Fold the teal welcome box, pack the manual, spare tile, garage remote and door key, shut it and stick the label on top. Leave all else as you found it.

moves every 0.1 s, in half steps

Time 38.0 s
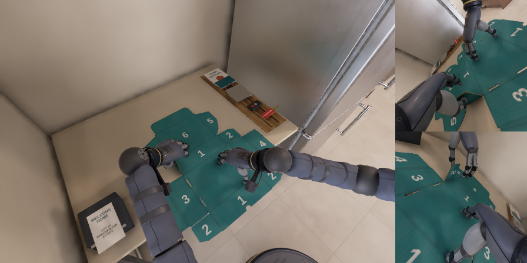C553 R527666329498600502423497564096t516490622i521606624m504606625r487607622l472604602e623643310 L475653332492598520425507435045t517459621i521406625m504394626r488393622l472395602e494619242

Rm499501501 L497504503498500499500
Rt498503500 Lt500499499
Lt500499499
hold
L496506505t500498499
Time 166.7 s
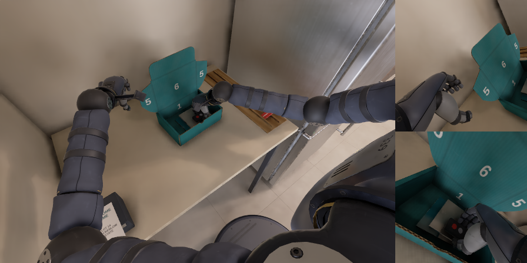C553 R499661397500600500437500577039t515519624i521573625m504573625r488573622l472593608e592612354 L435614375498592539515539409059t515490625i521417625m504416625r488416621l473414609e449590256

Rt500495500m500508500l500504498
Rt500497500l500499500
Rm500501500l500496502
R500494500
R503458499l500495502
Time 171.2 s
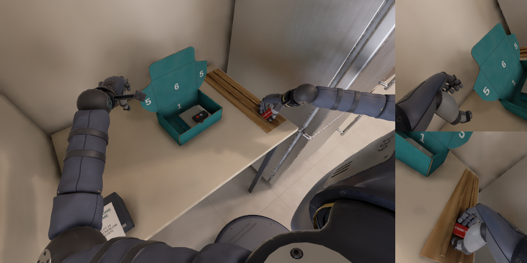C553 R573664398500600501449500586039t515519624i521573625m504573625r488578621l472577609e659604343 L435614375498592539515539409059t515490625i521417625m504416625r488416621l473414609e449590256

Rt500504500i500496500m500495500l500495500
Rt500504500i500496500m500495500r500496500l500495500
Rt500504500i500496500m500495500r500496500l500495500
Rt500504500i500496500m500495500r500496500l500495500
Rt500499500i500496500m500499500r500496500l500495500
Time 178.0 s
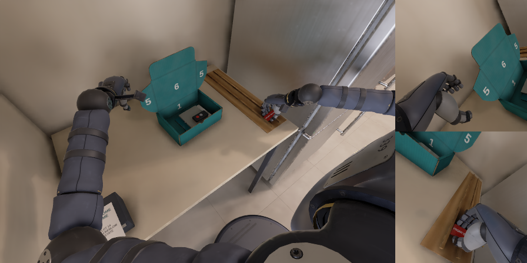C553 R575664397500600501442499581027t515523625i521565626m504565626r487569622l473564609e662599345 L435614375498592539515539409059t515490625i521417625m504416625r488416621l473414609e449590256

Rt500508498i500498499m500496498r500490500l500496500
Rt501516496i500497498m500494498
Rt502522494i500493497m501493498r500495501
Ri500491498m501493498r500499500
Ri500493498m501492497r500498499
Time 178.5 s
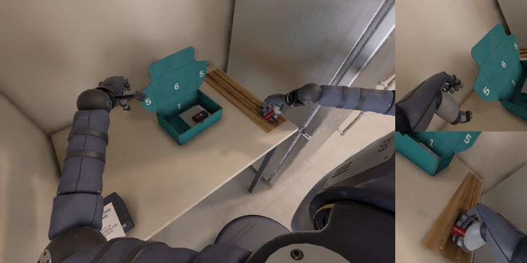C553 R575663397500600501442499581022t516526624i521562624m504565626r487564623l473561609e663599345 L435614375498592539515539409059t515490625i521417625m504416625r488416621l473414609e449590256

Ri499495499r501496499
R502508501498500499500r501496499
Rm500491497
R502504501
R502486501
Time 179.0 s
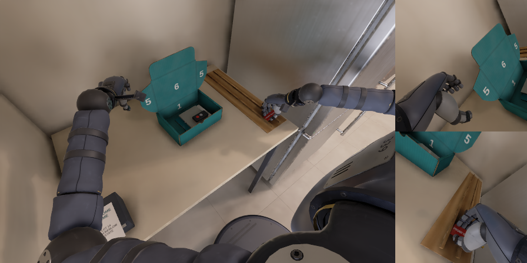C553 R575663397499600500441499581018t516529624i520561625m503564626r487563623l473561609e663599345 L435614375498592539515539409059t515490625i521417625m504416625r488416621l473414609e449590256

R500464500
R500446500i500494498r500496499l500499500
R501444498
R500464500
hold
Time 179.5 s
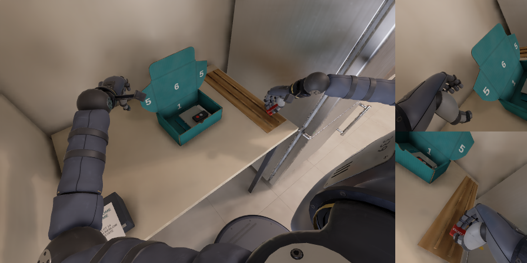C553 R576652397500600500442499581016t516530624i520560624m503563626r487561622l473560609e665594348 L435614375498592539515539409059t515490625i521417625m504416625r488416621l473414609e449590256

hold
hold
Ri500496499m501494498
Rt500507498i500501500m501500499r500503500l499505501
Rt499493500i501512501m500511500r500511500l499514502
Rt499483501i501520501m500517500r500516500l500519501
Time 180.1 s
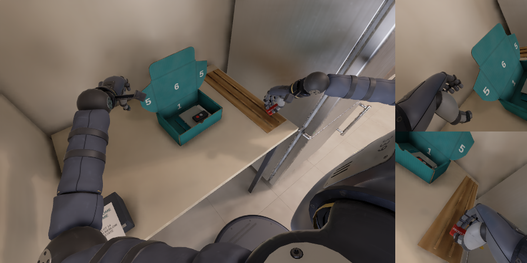C553 R575652397500600500442500581019t516531623i521564625m504566626r487565622l472566610e665594348 L435614375498592539515539409059t515490625i521417625m504416625r488416621l473414609e449590256

Rt499481501i500518501l500514500
Rm500509499r500511499l501510498
Ri500503500
Rt500499500m500501500
Rr500501500
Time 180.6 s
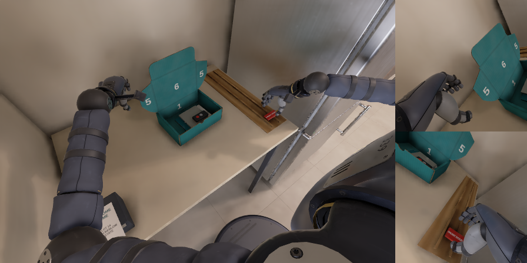C553 R575652397500600500442500581054t515512624i521581626m504581625r487582621l473583609e665594348 L435614375498592539515539409059t515490625i521417625m504416625r488416621l473414609e449590256

hold
hold
hold
R501504498
R500526500
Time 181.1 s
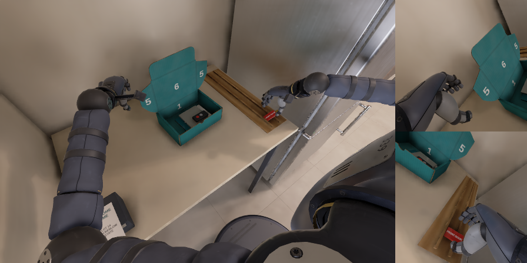C553 R576653397500600500442500581054t515512624i521581626m504581625r487582621l473583609e665594348 L435614375498592539515539409059t515490625i521417625m504416625r488416621l473414609e449590256

R498546499
R500536500
R500514500
hold
hold
R503508499t500505500i500496500m500496500r500496500l500494500
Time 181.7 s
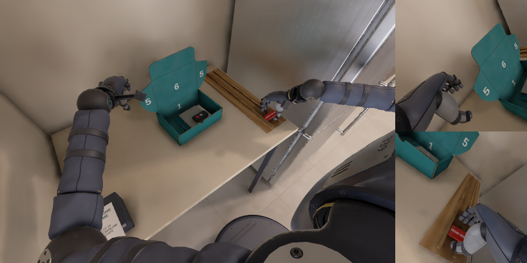C553 R575659397500600500442500581054t515512624i521581626m504581625r487582621l473583609e663598346 L435614375498592539515539409059t515490625i521417625m504416625r488416621l473414609e449590256

R503518497500498500500i500495500m500495500r500495500l500493500
R504524495t500505500i500495500m500495500r500495500l500494500
R504522495498498499500t500504500i500495500m500495500r500495500l500494500
R503512497t500504500i500495500m500495500r500495500l499494500
Rt500504500i500495500m500495500r500495500l499495500
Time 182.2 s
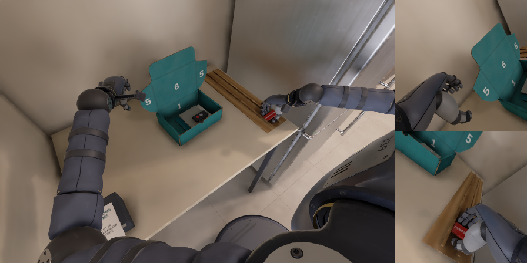C553 R576664396500600500440500580039t515519624i521573626m504573625r487575621l473573609e663599345 L435614375498592539515539409059t515490625i521417625m504416625r488416621l473414609e449590256

R503504499t500504500i500495500m500495500l500495500
Rt499504500i500494500m500495500r500496500l500495500
Rt499504500i500494500m500495500r500496500l500495500
Rt500505500i500494500m500495500r500496500l500496500
Rt500501500m500494500r500496500l500495500
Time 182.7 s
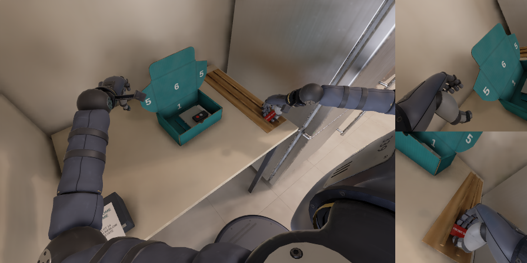C553 R576664396500600500440500580027t515524625i521566626m504566626r487570621l472565609e663599345 L435614375498592539515539409059t515490625i521417625m504416625r488416621l473414609e449590256

Rt500505499i500497499m500499499r500490500
Rt501512497i500495498m500498498r500492501
Rt502519495i500492497m500497498r500496501
Rt501519495m500496498r501500500
Ri499492498m500495498r500498499
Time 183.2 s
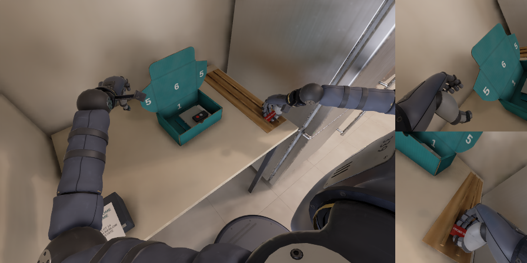C553 R576664396500600500440500580023t515526624i521563625m504565625r487564622l472562609e663598345 L435614375498592539515539409059t515490625i521417625m504416625r488416621l473414609e449590256

Rt501516496i499494499
Rm501494498r500498499
hold
R502502501
R502484501
R502462501501500498500t500515496m500493498l500499500
R500448500t500510497i500495498m500495499l500498500
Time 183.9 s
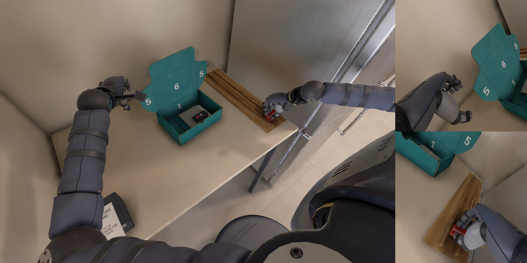C553 R576660396500600500440500580016t516531623i521560625m504564625r487564621l472561609e664597346 L435615375498592539515539409059t515490625i521417625m504416625r488416621l473414609e449590256

R500446500t501511497
R500464500i500495499
R500486500t501512497i500495499
hold
Rt501513496
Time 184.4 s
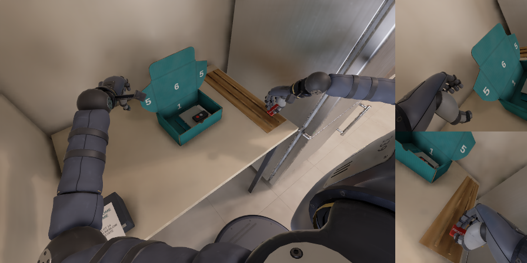C553 R576652396500600500440500580016t515531624i521560625m504564625r487564621l473560609e666593348 L435614375498592539515539409059t515490625i521417625m504416625r488416621l473414609e449590256

R496498501i500494498m500495498
R474484502r500498500
R448468506t501514496
R430464507
R422468508500498500500
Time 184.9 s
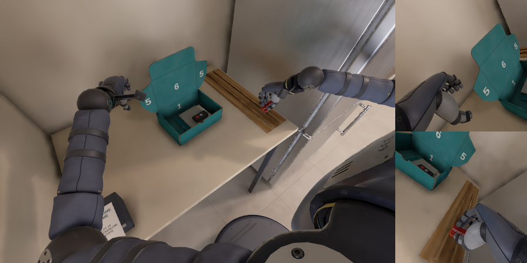C553 R569648397500600500440500580016t515531624i521559625m504564625r487564622l472560609e658599351 L435614375497592539515539409059t515490625i521417625m504416625r488416621l473414609e449590256

R415472508r501497499
R411476509
R408482506500498500500
R406486505
R406494503
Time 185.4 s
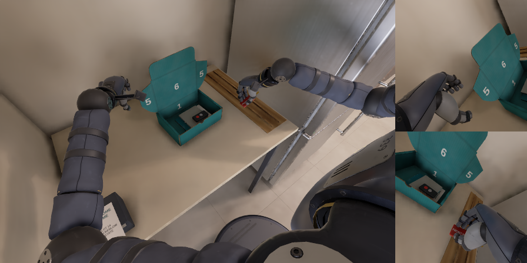C553 R543641399501600500439501579016t515530624i521559625m504564625r488563622l472560609e634608358 L435614375497592539515539409059t515490625i521417625m504416625r488416621l473414609e449590256

R408498499e411512515
R406500497
R406500499502498501500
R406500499
R406500499499498502500
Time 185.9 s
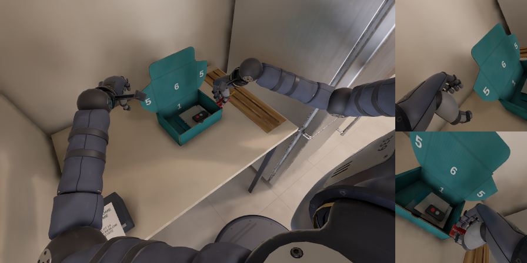C553 R517641400501600500438500579016t515530624i521559625m504564625r488563622l472560609e609610361 L435614375497592539515539409059t515490625i521417625m504416625r488416621l473414609e449590256

R406500497
R406500497
R406500499502498501500
R408504497
R418520492
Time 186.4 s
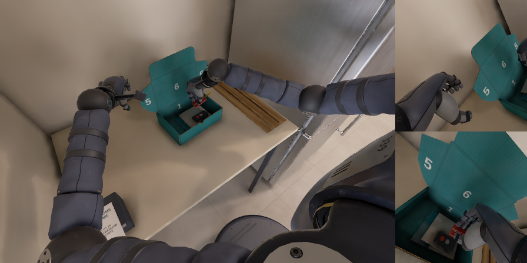C553 R494642399501600500437501578016t515530624i521559625m504564625r488563622l472560609e584606360 L435614375498592539515539409059t515490625i521417625m504416625r488416621l473414609e449590256

R434542489
R463564492
R489576496
R504566499
R504542499
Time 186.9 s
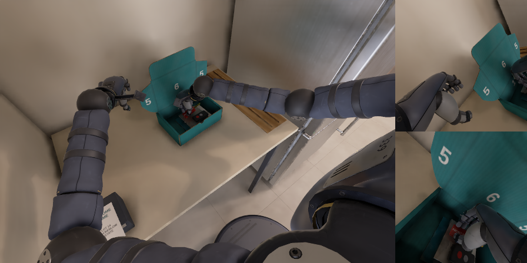C553 R482657398501600500437501578016t515530624i521559625m504564625r488563622l472560609e575605354 L435614375498592539515539409059t515490625i521417625m504416625r488416621l473414609e449590256

R502520501
hold
hold
hold
hold
hold
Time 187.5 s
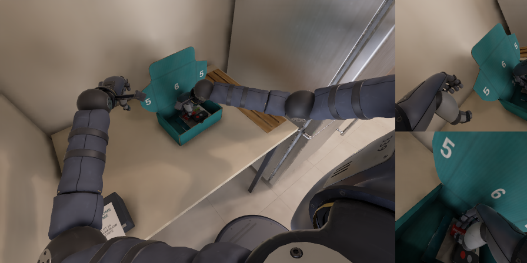C553 R483660398500600500437500578014t515532624i521559625m504564625r488561621l472560609e575606353 L435614375498592539515539409059t515490625i521417625m504416625r488416621l473414609e449590256

Rt502510497i499496499m500497499r500501500l500502501
Rt501501499i500504500m500503500r499507501l499508501
Rt501490501i500513501m500509500r500511501l500512501
Rt500486501i500515501m500509500r500510500l500510500
R500500500t500487501m500508500r500508500l501510499
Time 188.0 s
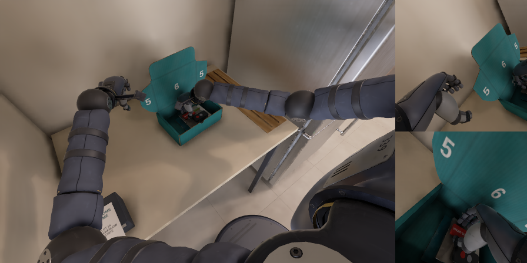C553 R483660398500600500437500578031t515524624i521571626m504571625r488571622l472571610e575606353 L435614375498592539515539409059t515490625i521417625m504416625r488416621l473414609e449590256

Rr500505500l500507499
Rt500498500
hold
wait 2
R501474498
R503430497e512490521
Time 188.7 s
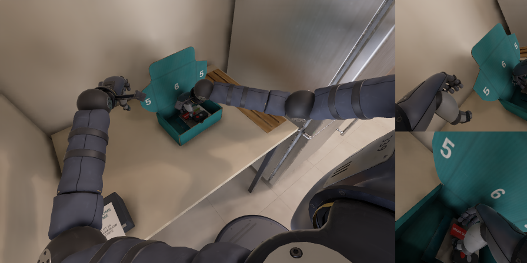C553 R483658398500600500437500578042t515518624i521575626m504575625r488576622l472578609e575606354 L435614375498592539515539409059t515490625i521417625m504416625r488416621l473414609e449590256

R503422497
R503458497
hold
hold
hold
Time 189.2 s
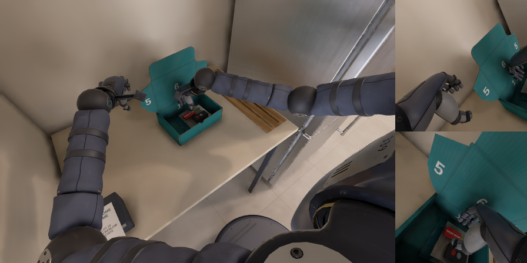C553 R483648397500600500437500578042t515518624i521575626m504575625r488576622l472578609e577604357 L435614375498592539515539409059t515490625i521417625m504416625r488416621l473414609e449590256

hold
R507454492505500504500t500505500i500494499m500496500r500496500l500495500
R514410483511498510500t500506500m500495500r500495500l500494500
R519394479515498513500i500495500m500495500r500495500
R519396481513500511500t500504499i500498500m500499500
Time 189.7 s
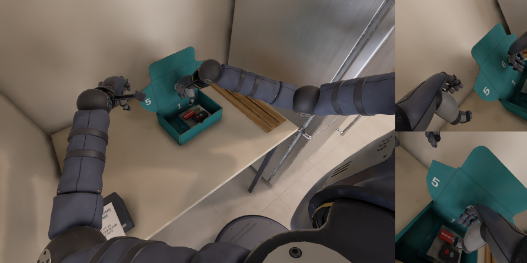C553 R485633395494600507437491577031t515524624i521570625m504570625r488571622l472573609e581605358 L435614375498592539515539409059t515490625i521417625m504416625r488416621l473414609e449590256

R515396494513500511500t500501500m500499500e512486521
R506396508513500511500t500505499i500498499m500498499e506478527
R502398520513500511500t500498500i500501500m499500500e500472527
R500398525513500513500t500498500m500500501
R498400531513500511500i500501501m500500501
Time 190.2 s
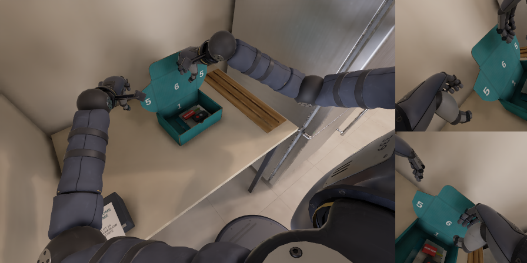C553 R487608397485597519438476575028t515526624i521569625m504569625r488570622l472572609e583600364 L435614375498592539515539409059t515490625i521417625m504416625r488416621l473414609e449590256

R491408535513500511500e495448541
R469428549513500511500e488444538
R452458562511500510500e474454521
R454500552506498506500
R467532536
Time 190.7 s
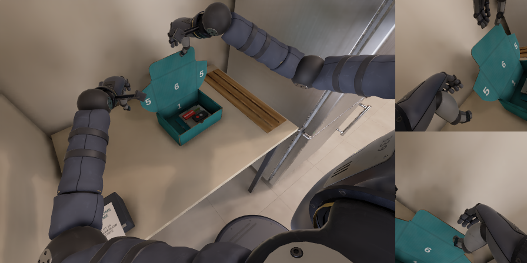C553 R478590411476592529441462571030t515524624i521569626m504569626r488570622l472572609e578588371 L435615375498592539515539409059t515490625i521417625m504416625r488416621l473414609e449590256

R483550520
R495550509
R499532502
hold
hold
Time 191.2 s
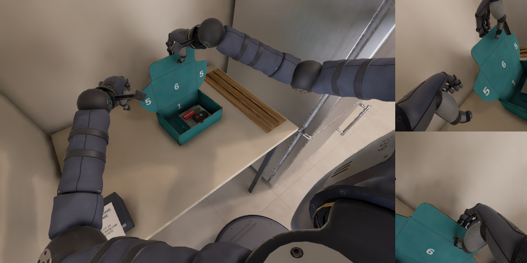C553 R476599414475592529441462571030t515524624i521569626m504569626r488570622l472572609e578591369 L435614375498592539515539409059t515490625i521417625m504416625r488416621l473414609e449590256

R501500498
Rt500503501i500495500m500495500r500496500l500496500
Rt500504501i500494500m500494500r500495500l500495500
R500500500t500504500i500494499m500494499r500495500l500495500
Rt500506500i500493500m500494500r500495500l500495500
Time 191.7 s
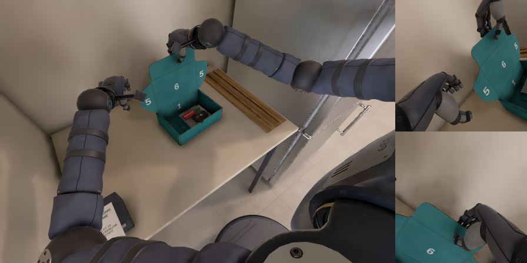C553 R476599414475592530441461571021t515527625i521563625m504563625r488565622l472567609e578591369 L435614375498592539515539409059t515490625i521417625m504416625r488416621l473414609e449590256

Rm500495500r500495500l500495500
Rt500504500i500495500m500495500r500495500l500495500
Rt500505500i500493500m500494500r500495500l500495500
Rt500505500i500494500m500495500r500495500l500495500
Rt500505500i500494500m500494500r500495500l500495500
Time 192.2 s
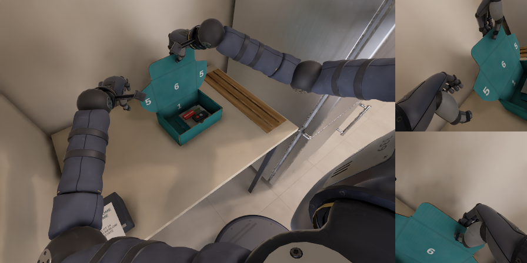C553 R476599414475592530441461571004t515535625i521554626m504555626r488557622l472559609e578591369 L435614375498592539515539409059t515490625i521417625m504416625r488416621l473414609e449590256

Rt500506500r500495500l500495500
Rt500506498i500496498m500499499r500492500l500492500
Rt501515494i499491496m500498498l500499500
Rt502523490i499489495m500497497r500495498l501498499
Rt502524490i499491496m500497498l502497499
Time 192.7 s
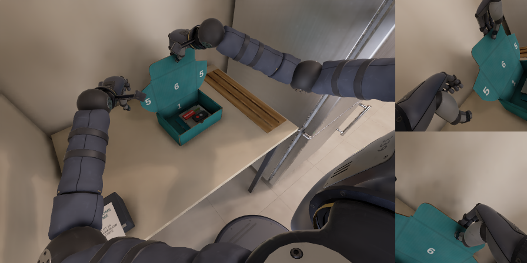C553 R476599414475592529441462571000t515536624i521550625m504551624r487551623l472555610e578591369 L435614375498592539515539409059t515490625i521417625m504416625r488416621l473414609e449590256

Rm501496498r501495498l501498499
Ri499490496r501496498
R503500499503502503500
R509502490511502510500t502522491r501495498l501499500
R517504480521500519500
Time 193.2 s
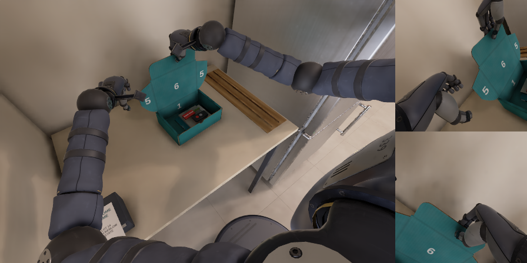C553 R476599413474591531441460570000t515537624i521550625m505551624r487551622l472555609e580593369 L435614375498592539515539409059t515490625i521417625m504416625r488416621l473414609e449590256

R521506475528500524500
R523508474530500524500
R520510477527500526500
R518514478527500526500
R517516480529500526500e537546464
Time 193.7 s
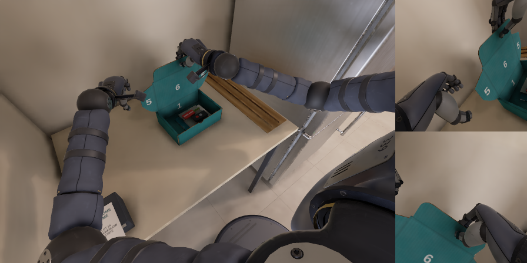C553 R481600408456574551452433557000t515537624i521551625m505551624r487551622l472556610e592607362 L435614375498592539515539409059t515490625i521417625m504416625r488416621l473414609e449590256

R516518482529502526500e534544461
R513522485527502526500e526542454
R510524489527500526500
R509528490528500524500
R508532494528502524500
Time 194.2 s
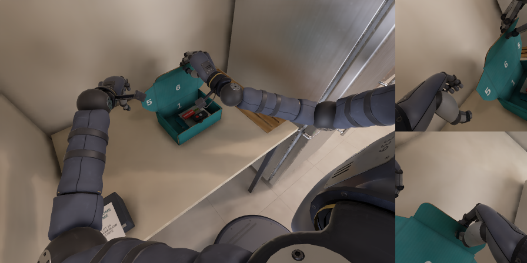C553 R484603403442544569472410533000t515537624i521551625m505551624r487551623l472556610e599617351 L435614375498592539515539409059t515490625i521417625m504416625r488416621l473414609e449590256

R503538499527502526500
R496546505527500526500t503521492r501494497l501497499
R489556513524498523500
R485560520519498519500
R477560526513500513500
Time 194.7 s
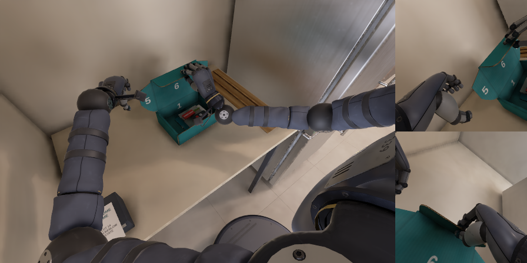C553 R483612405436513576492401510000t515538624i521551625m505551624r487551622l474553609e593616351 L435614375497592539515539409059t515490625i521417625m504416625r488416621l473414609e449590256

R474556527506500506500
R483542520
hold
Rt502519493m500491497r502492496l499500500
hold
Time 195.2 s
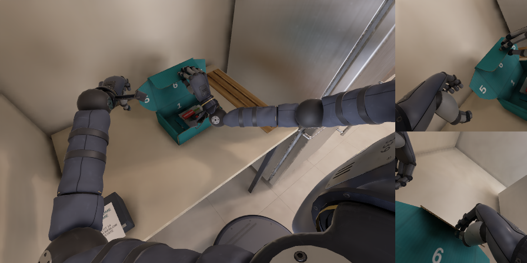C553 R480616409436506577496400504001t516538624i521553626m505555625r487553623l473553609e584612351 L435614375497592539515539409059t515490625i521417625m504416625r488416621l473414609e449590256

R498520499t502514495i499489496m500493497r501494497 L498504508
R505506491492500493500t501505498i500496499m500498499r500498499 L498510531
R514488482488500492500t500499500i500501500m500501500r500501500l501501500 L500518559500498500500
R518470478483498488500t500498500i500502500m500503500r500503500l501502500 L502520570
R516458482478498482500t500497500i500505500m500504500r500504500l500504500 L504518564499498502500
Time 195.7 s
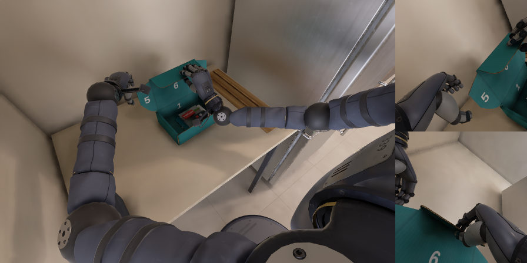C553 R483612405437517575489401513005t515536624i521556627m504556625r487555623l474554609e593616350 L435618387497592539516539409059t515490625i521417625m504416625r488416621l473414609e452590266

R513456485475500479500t500496500i500505500m500505500r500504500l500505500 L502510539
R513460485474500477500t500489500i500514499m500511500r501511499l499510500e526518479
R521466475472500476500t500482500i500520499m500516500r501520499l499519501e527514481 L498500499
R533472469473502474500t500478500i500518499m500518500r500523499l499521501e529510488
R534484486476504471500t500485500i500514500m500515500l499518500e522498509
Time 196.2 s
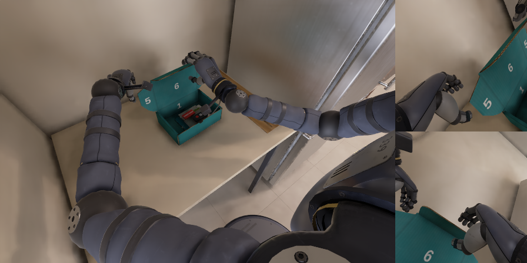C553 R489604399444548568469412537047t515515625i521578625m504577625r487579622l472578610e602620346 L436619390497592539516539409059t515490625i521417625m504416625r488416621l473414609e454590271

R530494512480508470500m500510500r500508500l500511499e508484532
R525500527481510468500r500503500
R524502529480510466500
R524498529481510467500
R525498525481510468500 L501500498
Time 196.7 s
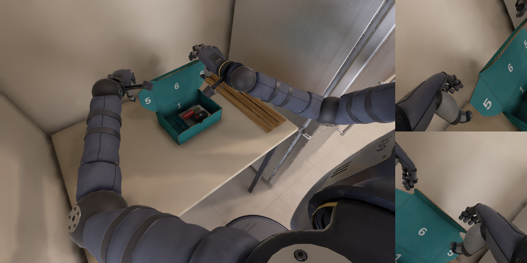C553 R497604406468573561450433555058t515510624i521583626m504584625r487584622l472586609e602614355 L436619390496592539516539409059t515490625i521417625m504416625r488416621l473414609e454590271

R525498527481510468500
R524498529481510468500
R524498529481510468500
R524500531480508470500
R519504540480498479500
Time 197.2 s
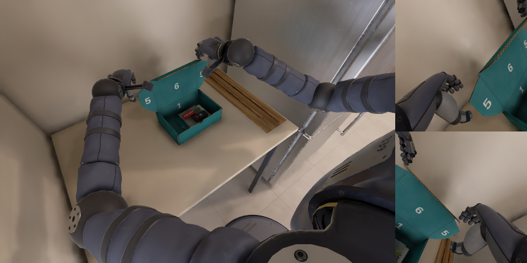C553 R505605413495588547440460569058t515510624i521583626m504584625r487584622l472586609e596607363 L436619390496592539516539409059t515490625i521417625m504416625r488416621l473414609e454590271

R515510549478486489500
R513514557478476497500
R509516562477470501500
R507516563476470503500
R507516561478470503500
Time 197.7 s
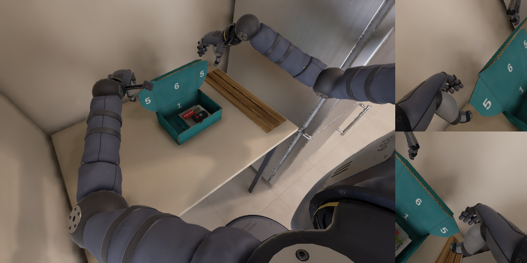C553 R507609426490596527425475561058t515510625i521583626m504584625r487584622l472586609e600599371 L436619390496592539516539409059t515490625i521417625m504416625r488416621l473414609e454590271

R505516561478470503500
R504518560480470504500
R490522551489472513500
R476528541498474525500
R468530534503474528500
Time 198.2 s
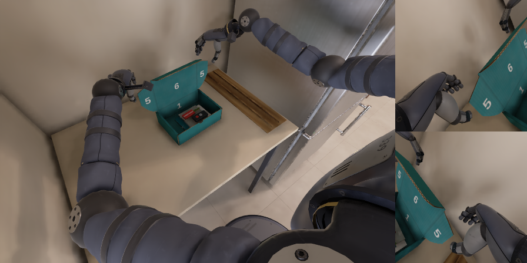C553 R504616441473596510413471540058t515510625i521583626m504584625r487584622l472586609e597591376 L436619390496592539516539409059t515490625i521417625m504416625r488416621l473414609e454590271

R470528532506478527500
R481518521505486516500
R494508506
R500500500502500501500
hold
